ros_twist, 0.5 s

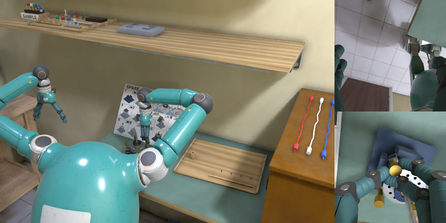R 416 -109 981, -4 -1 -100, -99 -10 4, 1, tips 0 -10 144, 12 20 147, -12 -3 141. L 320 341 1095, 0 0 -100, 0 -100 0, 126, tips 0 75 145, 12 -74 147, -12 -74 147. Camera -834 -500 1815, 86 20 -46, 22 -98 0

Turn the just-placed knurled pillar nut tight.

right_twist: {linear: {x: 0.000, y: 0.000, z: 0.000}, angular: {x: 0.00, y: 0.00, z: 0.00}}
right_gripper: {position: 0.036}
right_thumb: {thumb_x: 0.000, thumb_y: -0.025, thumb_z: 0.002}
right_index: {index_x: 0.000, index_y: 0.020, index_z: -0.001}
right_middle: {middle_x: 0.000, middle_y: 0.062, middle_z: 0.009}
left_twist: {linear: {x: 0.000, y: 0.000, z: 0.000}, angular: {x: 0.00, y: 0.00, z: 0.00}}
left_gripper: {position: 0.126}
left_thumb: {thumb_x: 0.000, thumb_y: 0.000, thumb_z: 0.000}
left_index: {index_x: 0.000, index_y: 0.000, index_z: 0.000}
left_middle: {middle_x: 0.000, middle_y: 0.000, middle_z: 0.000}
